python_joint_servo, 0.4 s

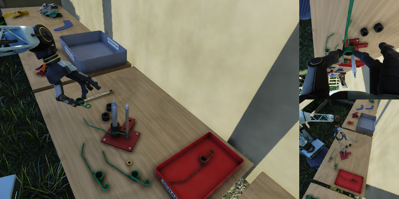R joints -9 10 52 101 -36 81 29, 478 369 191, 37 -30 -88, 74 67 9, 31, tips 0 -31 175, 30 95 176, 0 24 176, -30 95 176. Torso joints 199. Base. Camera 534 -294 716, 30 71 -64, 94 -33 9
arm.servo_j([-0.160, 0.166, 0.904, 1.766, -0.633, 1.406, 0.497])
arm.gripper.move(0.031)
arm.move_thumb(0.000, -0.031, 0.175)
arm.move_index(0.030, 0.095, 0.176)
arm.move_middle(0.000, 0.024, 0.176)
arm.move_ring(-0.030, 0.095, 0.176)
torso.move(0.199)
base.move(0.000, 0.000, 0.000)

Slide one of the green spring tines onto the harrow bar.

arm.servo_j([0.017, 0.075, 0.840, 1.671, -0.534, 1.307, 0.008])
arm.gripper.move(0.016)
arm.move_thumb(0.000, -0.009, 0.167)
arm.move_index(0.030, 0.094, 0.176)
arm.move_middle(0.000, -0.008, 0.162)
arm.move_ring(-0.030, 0.094, 0.176)
